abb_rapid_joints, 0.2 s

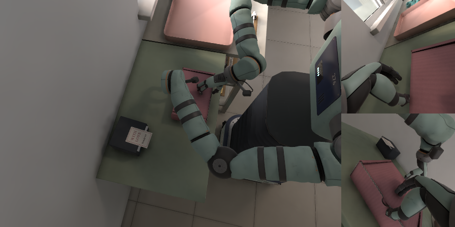R joints 85 38 -90 128 57 -105 136, 424 -11 71, 14 3 -99, 97 22 14, 39, tips 12 14 105, 18 65 105, 4 68 105. L joints 69 25 -49 75 85 -78 26, 572 -16 58, -16 1 -99, -62 78 10, 37, tips 14 -14 105, 18 -63 105, 3 -63 105. Torso joints 188. Base. Camera 480 389 819, 9 -35 -93, -98 -21 -2
T_ROB_R: MoveAbsJ [84.6,38.2,-90.2,127.8,57.2,-105.2,136.1], vmax, fine, tool0;
T_ROB_R: g_MoveTo 39.5;
T_ROB_R: Set_thumb [11.8,14.4,104.5];
T_ROB_R: Set_index [17.9,65.4,105.4];
T_ROB_R: Set_middle [3.6,67.6,105.5];
T_ROB_L: MoveAbsJ [69.1,24.9,-48.9,75.2,84.9,-78.2,25.9], vmax, fine, tool0;
T_ROB_L: g_MoveTo 37.1;
T_ROB_L: Set_thumb [14.2,-13.8,105.0];
T_ROB_L: Set_index [17.7,-63.5,105.2];
T_ROB_L: Set_middle [3.3,-63.5,105.1];
Set_torso [187.6];
Set_base [0.0,0.0,0.0];

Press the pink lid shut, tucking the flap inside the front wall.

T_ROB_R: MoveAbsJ [84.4,38.2,-90.3,127.7,56.8,-104.9,136.0], vmax, fine, tool0;
T_ROB_R: g_MoveTo 37.1;
T_ROB_R: Set_thumb [12.9,14.8,104.5];
T_ROB_R: Set_index [17.8,65.2,105.4];
T_ROB_R: Set_middle [3.7,63.5,105.4];
T_ROB_L: MoveAbsJ [69.0,24.9,-48.9,75.4,84.8,-78.2,26.2], vmax, fine, tool0;
T_ROB_L: g_MoveTo 38.0;
T_ROB_L: Set_thumb [15.2,-12.9,105.0];
T_ROB_L: Set_index [17.6,-63.1,105.3];
T_ROB_L: Set_middle [3.3,-64.1,105.0];
Set_base [0.0,0.1,0.0];
